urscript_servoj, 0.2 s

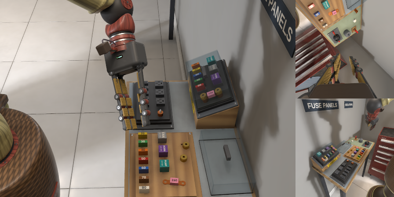R joints -30 -25 56 97 -53 73 -14, 459 0 283, 26 -73 -63, 86 -12 49, 32. Torso joints 247. Camera 548 -599 906, -8 73 -68, 99 10 0
servoj([-0.5165, -0.4340, 0.9818, 1.6965, -0.9273, 1.2798, -0.2432])
rq_move(192)
set_torso([0.247])

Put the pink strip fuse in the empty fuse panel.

servoj([-0.4442, -0.4363, 0.9749, 1.6555, -0.8125, 1.1929, -0.1687])
rq_move(194)
